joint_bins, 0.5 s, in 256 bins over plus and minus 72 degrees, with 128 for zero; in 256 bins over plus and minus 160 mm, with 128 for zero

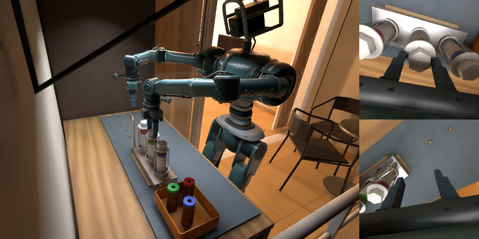R joints 93 47 -92 90 -87 91 -117, 507 -249 249, -1 1 -100, -33 -94 -1, 56. L joints 96 8 -105 74 -80 78 65, 504 -3 204, 0 0 -100, -1 100 0, 49. Torso joints 487. Base. Camera 824 744 671, -47 -77 -44, -87 49 7

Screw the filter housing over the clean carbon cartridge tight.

128 128 128 128 128 128 128 129 131 128 124 128 132 125 230 114 128 128 128 128
